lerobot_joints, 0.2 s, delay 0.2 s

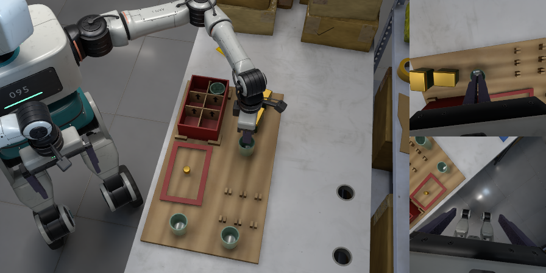R joints 118 11 -93 95 -62 90 -96, 373 17 261, 0 0 -100, 0 -100 0, 128. L joints 85 84 -87 92 -91 88 56, 405 525 92, 0 0 -100, 75 -67 0, 4. Torso joints 299. Base. Camera 1016 66 1272, -48 25 -84, 50 87 -3
{"right_j1.pos": 118.2, "right_j2.pos": 10.8, "right_j3.pos": -92.5, "right_j4.pos": 95.1, "right_j5.pos": -62.3, "right_j6.pos": 90.3, "right_j7.pos": -96.2, "right_grip.pos": 100, "left_j1.pos": 85.4, "left_j2.pos": 83.5, "left_j3.pos": -87.2, "left_j4.pos": 91.6, "left_j5.pos": -90.6, "left_j6.pos": 88.1, "left_j7.pos": 56.2, "left_grip.pos": 3, "t1.pos": 298.8, "forward.pos": 0.0, "left.pos": 0.0, "turn_left.pos": 0.0}

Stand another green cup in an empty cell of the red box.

{"right_j1.pos": 118.2, "right_j2.pos": 10.8, "right_j3.pos": -92.6, "right_j4.pos": 95.0, "right_j5.pos": -62.3, "right_j6.pos": 90.4, "right_j7.pos": -96.2, "right_grip.pos": 100, "left_j1.pos": 84.1, "left_j2.pos": 83.5, "left_j3.pos": -87.8, "left_j4.pos": 91.3, "left_j5.pos": -90.8, "left_j6.pos": 86.3, "left_j7.pos": 56.0, "left_grip.pos": 6, "t1.pos": 298.8, "forward.pos": 0.2, "left.pos": 0.0, "turn_left.pos": 0.0}
